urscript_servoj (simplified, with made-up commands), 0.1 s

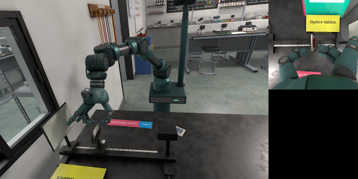R joints 24 46 49 -24 53 86, 811 -258 1066, 53 2 -85, 4 -100 0, 30, tips 0 -25 128, 35 101 131, 12 23 131, -12 23 130, -35 103 129. Camera 1201 -7 1437, -86 -19 -47, -17 98 -9
servoj([0.4267, 0.8114, 0.8565, -0.4105, 0.9258, 1.5015])
rq_move(195)
set_thumb([0.000, -0.025, 0.128])
set_index([0.035, 0.101, 0.131])
set_middle([0.012, 0.023, 0.131])
set_ring([-0.012, 0.023, 0.130])
set_little([-0.035, 0.103, 0.129])

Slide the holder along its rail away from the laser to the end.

servoj([0.4435, 0.7088, 0.9292, -0.4435, 0.9561, 1.5211])
rq_move(194)
set_thumb([0.000, -0.026, 0.128])
set_index([0.035, 0.103, 0.128])
set_middle([0.012, 0.022, 0.131])
set_little([-0.035, 0.102, 0.129])
